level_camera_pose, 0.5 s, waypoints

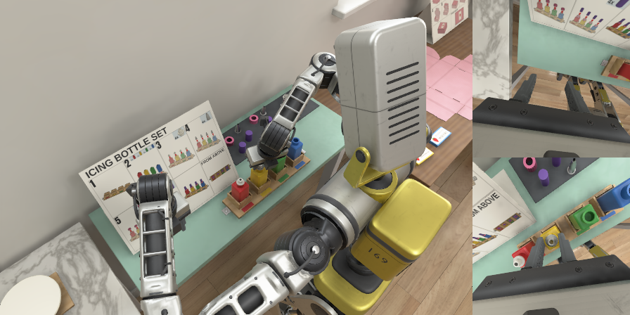R 77 816 607, -11 95 29, 93 0 37, 28. L -161 754 343, -1 100 0, 74 0 67, 57. Base. Camera 947, 0 79 61, 100 0 0
R519704402489595529593500537028 L460689336499600500574500567057 B500500500

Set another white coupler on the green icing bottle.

R521698405489595529593500537028
